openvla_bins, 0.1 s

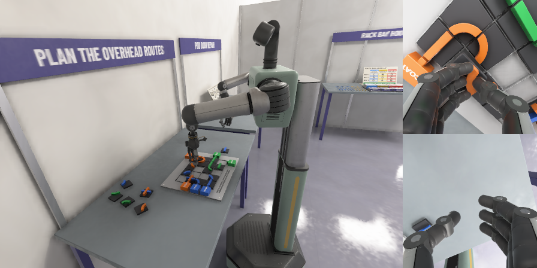R 196 -77 1574, 10 89 44, 71 -37 60, 26, tips 0 -23 145, 23 21 146, 0 21 146, -23 21 146. L -46 156 1282, 5 89 45, 38 40 -84, 6, tips 0 13 144, 23 -5 145, 0 -11 147, -23 -3 146. Base. Camera 1550, -6 -91 -41

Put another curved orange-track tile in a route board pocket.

128 128 128 128 128 128 53 128 128 128 128 128 128 128 128 128 128 128 128 128 129 129 128 128 129 0 128 128 128 128 128 128 128 128 128 128 128 128 128 128 128
